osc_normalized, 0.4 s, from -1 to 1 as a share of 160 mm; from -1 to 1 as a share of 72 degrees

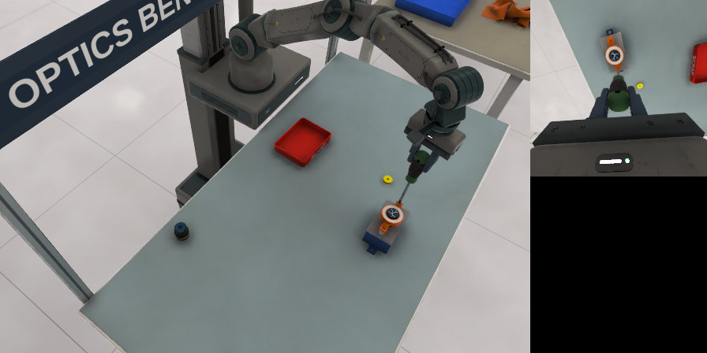R 689 -191 272, 0 1 -100, -98 18 0, 31. Base. Camera 733 -903 1013, -33 50 -80, 81 58 2

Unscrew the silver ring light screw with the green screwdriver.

[0.007, -0.001, -0.004, 0.003, 0.010, -0.628, 0.61, 0.000, 0.000, 0.000]
